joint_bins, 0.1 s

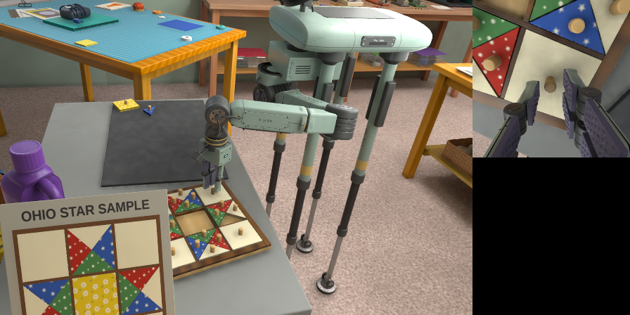R joints -109 100 80 118 77 94 -44, 505 314 61, 0 0 -100, 55 -83 0, 24. Torso joints 570. Base. Camera 716 1226 750, -24 -81 -53, -97 24 7

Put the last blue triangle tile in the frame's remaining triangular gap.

131 131 124 132 123 129 120 52 128 128 128 128
